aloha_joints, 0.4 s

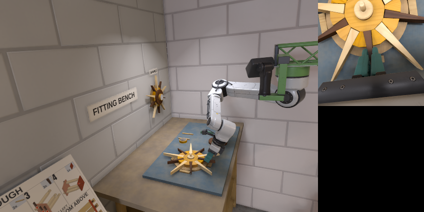R joints 21 93 -111 123 -126 79 109, 707 185 52, 46 0 -89, 1 -100 1, 9. Torso joints 446. Base. Camera 442 1172 679, 46 -84 -28, -89 -46 -9
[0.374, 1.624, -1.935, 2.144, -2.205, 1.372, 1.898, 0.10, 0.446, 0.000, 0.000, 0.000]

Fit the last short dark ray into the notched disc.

[0.372, 1.611, -1.947, 2.137, -2.220, 1.368, 1.900, 0.00, 0.446, 0.000, 0.000, 0.000]
